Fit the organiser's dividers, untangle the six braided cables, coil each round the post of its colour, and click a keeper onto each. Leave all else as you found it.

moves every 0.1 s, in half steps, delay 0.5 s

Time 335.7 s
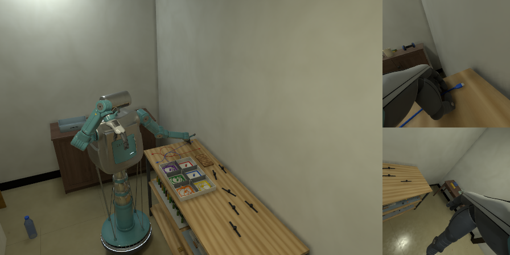C527 R409691568500600500573500431096t515488623i521606624m504606625e347700585 L508852842541588524547503412003t518466606i518440608m506456574e438787779

L500502500t500496500i500505498
L500504500
L500506500t500499499i500502498
Lt501497498i501504497m500500498
Lt501496498i501505497m500500497
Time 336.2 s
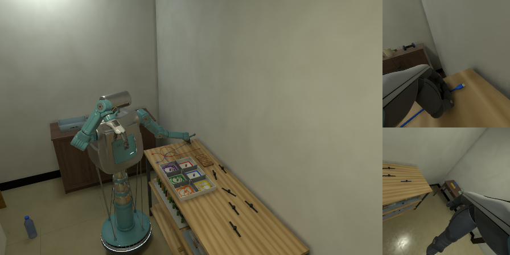C527 R409691568500600500573500431096t515488623i521606624m504606625e347700585 L508852842540588524547503412000t518462606i520449608m506456574e438787779

Lm500500497
Lm500500497
Lm500500497
L500500500m500500497
L499494497499500502500m500500497
L498486496500500504500m500500497
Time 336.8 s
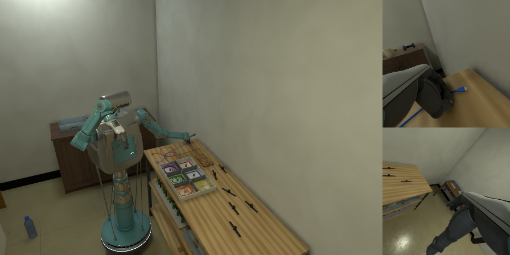C527 R409691568500600500573500431096t515488623i521606624m504606625e347700585 L508852842541588524547503412000t518462606i519449608m507456572e438787779

L495466492508502491500t501497499i501503498m500500497
L490444489520504472500m500500499
L480422479530504460500t500497499m500500501
L472402469534502455500
L464392455534498455500e404528481
L458388446535496458500t500497498i500504497e417522475
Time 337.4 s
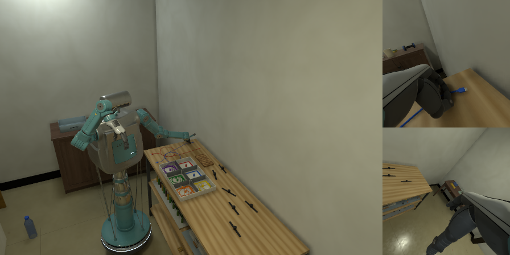C527 R409691568500600500573500431096t515488623i521606624m504606625e347700585 L508851841539589524547503412000t518462607i519449608m507456567e437787779

L456388442536492461500t500496498e433518468
L457386441535486463500m500500499e454516465
L461384445534480460500e475516464
L463382449533476457500m500499498e496516465
L467380454534472453500e515516467
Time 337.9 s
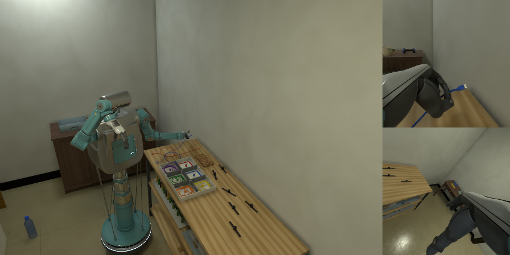C527 R409691568500600500573500431096t515488623i521606624m504606625e347700585 L503826834566561544548511413000t518462607i520449608m507456567e410796775

L471376456533470450500e535514470
L474374458526468457500e552510473
L475372461517468468500e566504477
L476370462510468476500e578504466
L477372465507468481500e587500457
